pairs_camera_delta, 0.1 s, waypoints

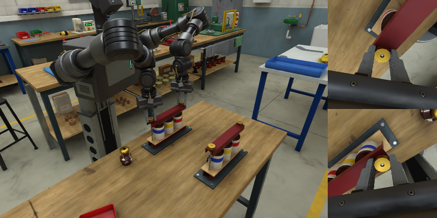R -62 46 969, 3 87 50, -93 21 -30, 27. L 97 -36 1103, 3 87 49, -93 -15 34, 27. Base. Camera 695, -3 -87 -49

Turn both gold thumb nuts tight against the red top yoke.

R: position x=+0 y=+0 z=+1 rotation rx=+1.5 ry=+36.9 rz=+21.6 grip=-14 | L: position x=+0 y=-1 z=+0 rotation rx=+1.5 ry=+37.3 rz=+20.8 grip=-14
